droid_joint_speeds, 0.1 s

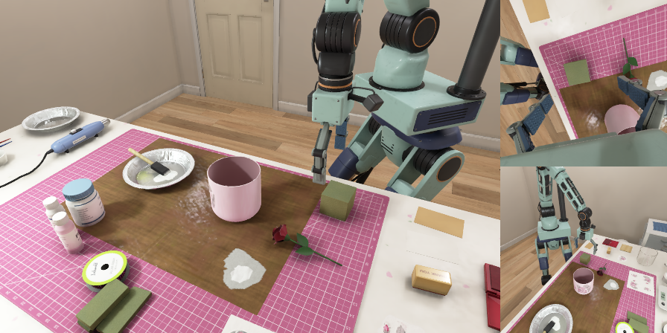R joints -6 23 30 124 -14 38 91, 348 218 140, -5 3 -100, 72 70 -1, 138. Torso joints 344. Camera 679 741 553, -22 -79 -57, -96 29 -4

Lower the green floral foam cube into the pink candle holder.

[-0.45, -0.14, -0.13, 0.23, -0.17, -0.17, 0.70, 0.00, 0.000]
